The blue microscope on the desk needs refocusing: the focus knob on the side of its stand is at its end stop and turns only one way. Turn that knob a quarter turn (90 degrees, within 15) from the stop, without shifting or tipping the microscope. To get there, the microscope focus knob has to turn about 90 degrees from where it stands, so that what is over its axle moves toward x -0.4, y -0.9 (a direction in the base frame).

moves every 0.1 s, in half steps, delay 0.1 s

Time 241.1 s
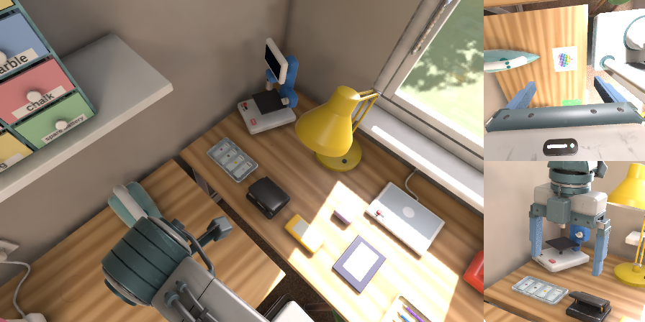C561 R479634262501600500570499429110e549591211

hold
R507506511500498496500
R519518528501494490500
R534532553502488484500
R544546574502484476497
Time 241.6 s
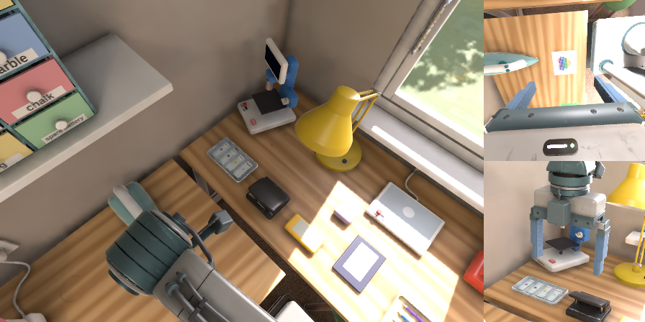C561 R481636266505600500572497431110e548592213

R549552589501482472500
R548552596503480470489
R548548598505480471500
R546548598503480472486
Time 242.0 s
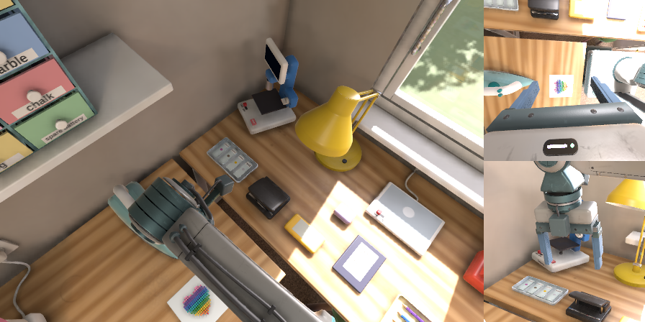C561 R490646284524597503579483441097e544594222

R543548602503480470500
R541546602503480470484
R539542603505480469500
R539540605505480471484
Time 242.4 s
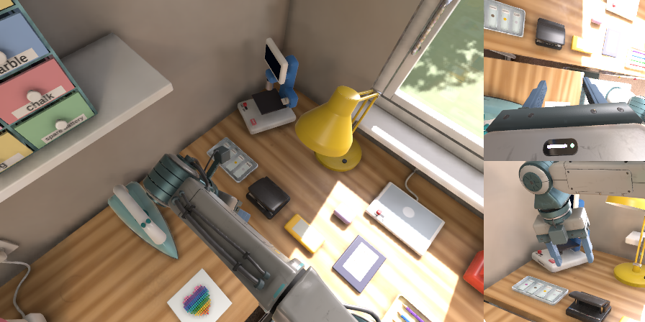C561 R499656304542590510581467452067e538599235

R535540605505480471500
R533540607503480470484
R533538607503480470500
R531536607505478469488
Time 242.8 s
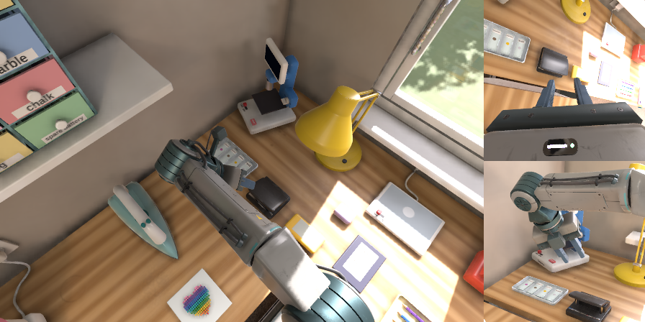C561 R506664326558579518579451462035e532608248

R531534607505478469500
R529532610505478467495
R529532612505478467500
R529530610505476467500
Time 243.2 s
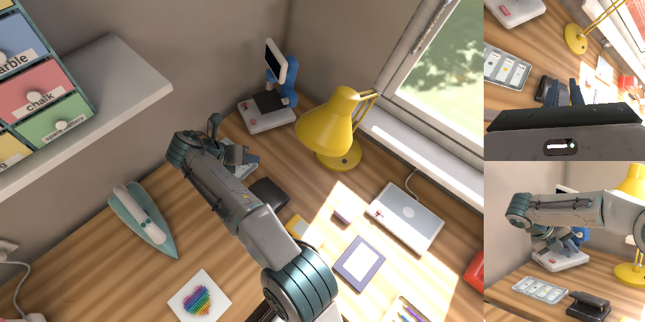C561 R512672348570565529571436472018e526619260

R529528608505476467500
R529526606505476465500
R528524602505476465500
R528522598505476465500
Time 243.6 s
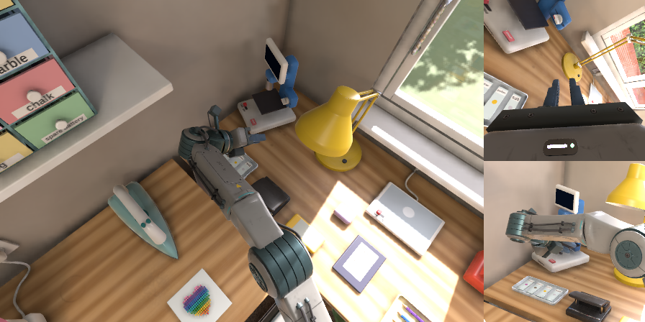C561 R518678370578547542558421481018e521634271

R527518592505476467500
R527516588505476467500
R529514584505476467500
R530514577505476467500
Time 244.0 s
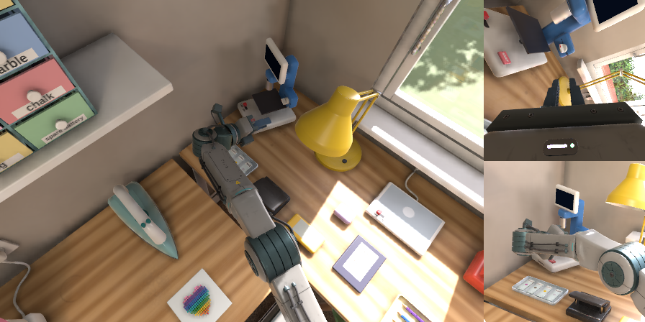C561 R524682388579527555541410487018e519647278

R529510565503478472500
R525506550504482476500
R518502534502486482500
R510504523503490488500
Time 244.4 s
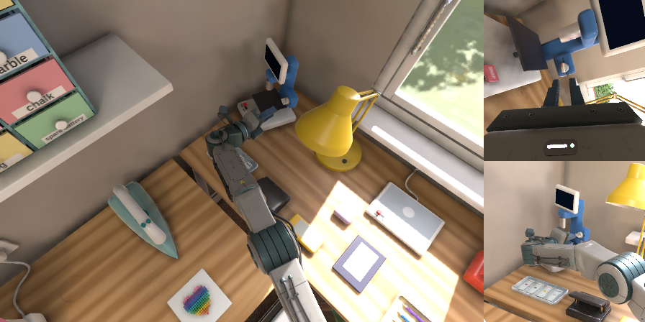C561 R529684400574511566524404489018e520656282

R507500511501494492500
hold
R500498500
hold
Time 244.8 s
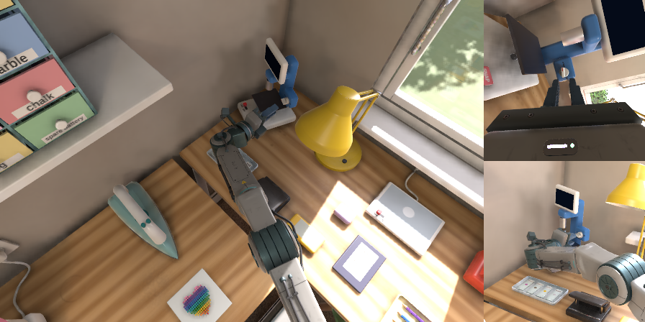C561 R531684402572508569520403490018e521657283

hold
R507502509
R516504520
R527508531502500500500
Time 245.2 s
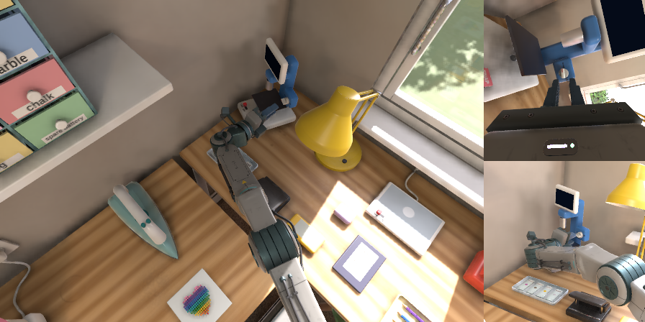C561 R531684404572508569520403490018e521658283

R530506537
R529506531
R523504524500500500497
R513498513
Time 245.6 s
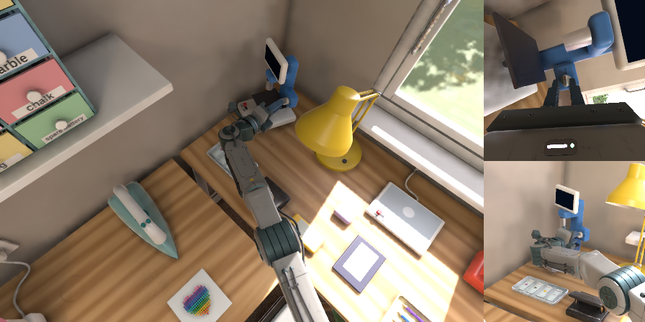C561 R537686410572507569520403489017e525668288

R507500507500498500497
hold
R502498500500500500497
hold
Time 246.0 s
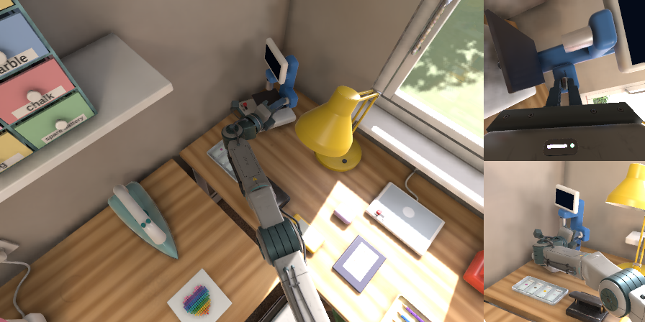C561 R538686412572507569520403489009e526670289

hold
hold
R500500500515502513500
R500500500531502529500
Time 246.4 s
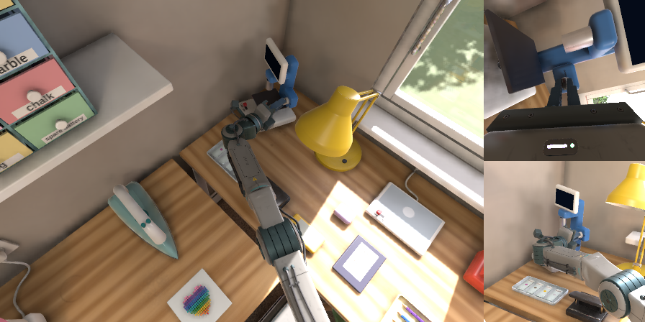C561 R538686412572507569520403489009e526671289

R500500500547504545500
R500500500558504554500
R500502500562506560500
R500500500565506562500
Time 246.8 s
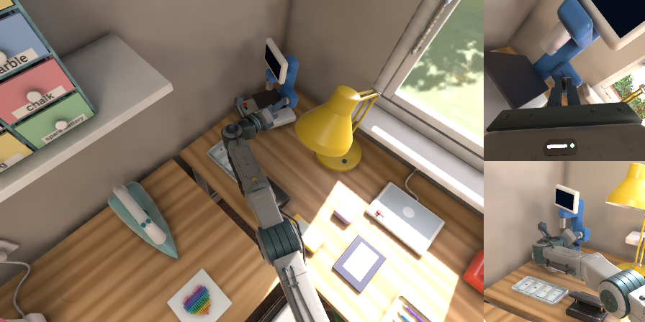C561 R538686412572507569548424457009e526671289

R500500500565506564500
R500500500565506562500
R498500500565506562500
R498500500564506560500
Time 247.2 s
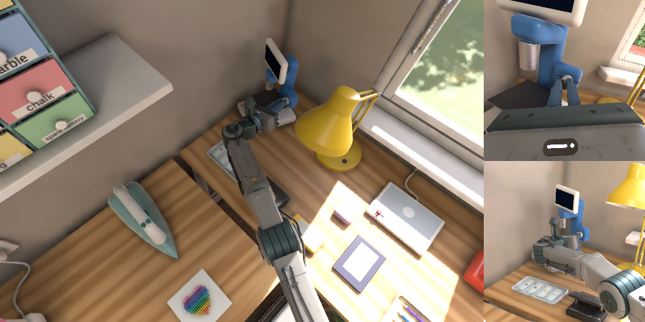C561 R539686412572507569568476431009e526671289

R498500500555504551500
R500500500542502538500
R500500500522500522500
R500500500509500509500
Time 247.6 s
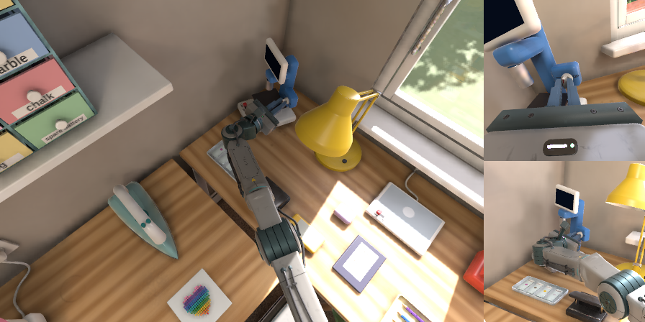C561 R538686412572506569566524429009e525671289

hold
hold
R500498500
R500498500500500500512
hold
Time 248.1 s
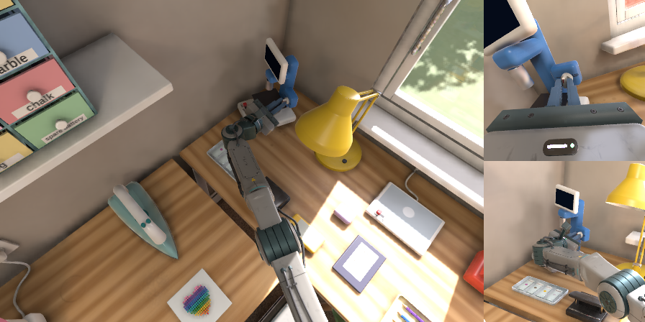C561 R538686412572507569566526429009e525671289

hold
hold
R495500494
R486498485e497472494
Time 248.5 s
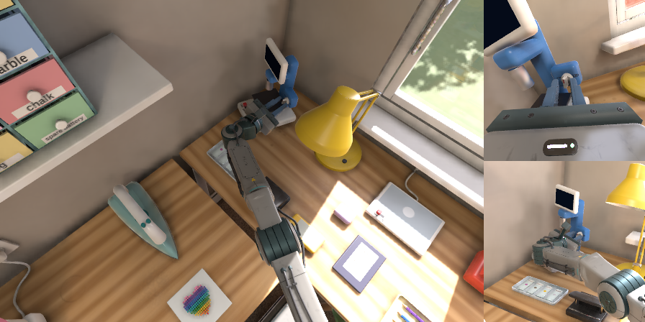C561 R538686412572507569566526429021e525671289

R471492473500500500509
R458486458
R444476445500500500540
R440466440
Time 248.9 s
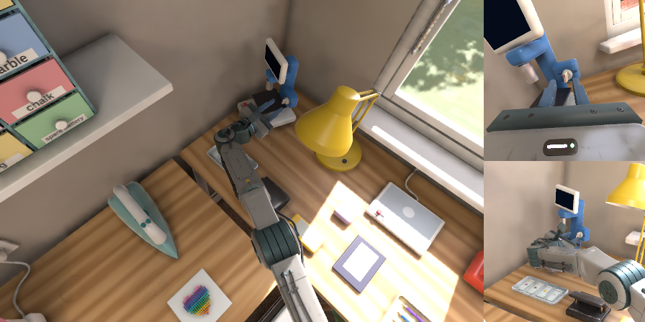C561 R531684405572506569566526429045e523663286

R444464443498500500540
R451466453498502500540
R466472465
R478480480
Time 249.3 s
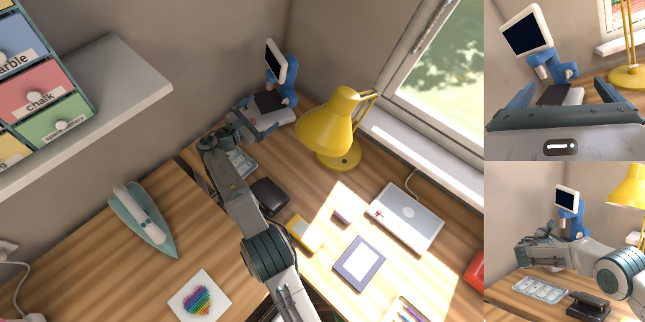C561 R520677395572507569566526429110e516650278

R491490489
hold
hold
hold
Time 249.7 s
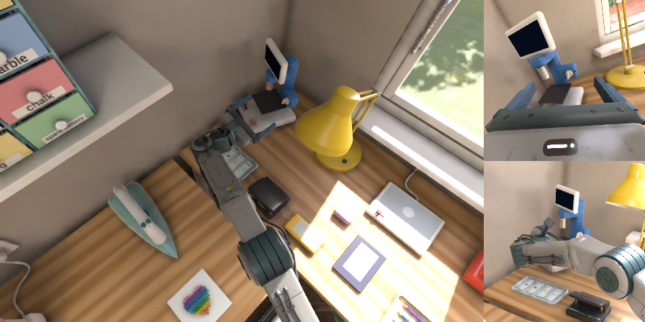C561 R518675392572507569565526429110e515648276

hold
hold
hold
hold
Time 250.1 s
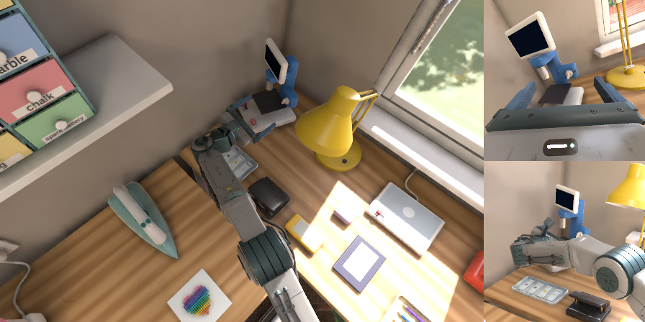C561 R518675393572507569565526429110e515648276

hold
hold
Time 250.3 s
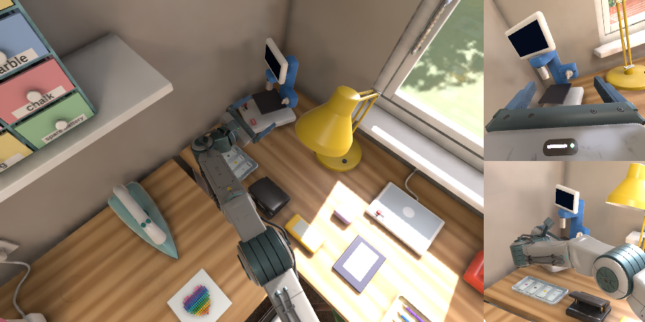C561 R518675393572507569565526429110e515648276

hold
hold
hold
R500498500
done
